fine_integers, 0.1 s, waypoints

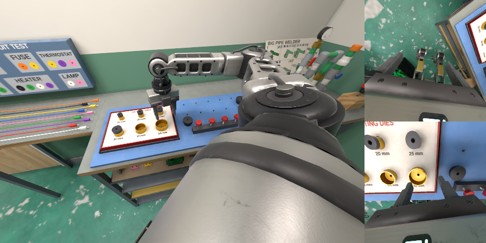R 379 -334 858, 0 0 -100, -49 -87 0, 65. L 361 136 1057, 0 0 -100, 0 -100 0, 110. Base. Head -53 46. Camera 88 -65 1214, 42 -56 -72, -80 -60 0
37871,-33435,85771,-30355,7998,-41,6506,36055,13571,105721,31403,13,-12,11000,0,0,0,-9310,8003

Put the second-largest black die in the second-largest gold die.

33704,-38495,85621,-30331,8225,24,6506,36101,13563,105690,31411,13,1,11000,14,6,6,-9293,8002
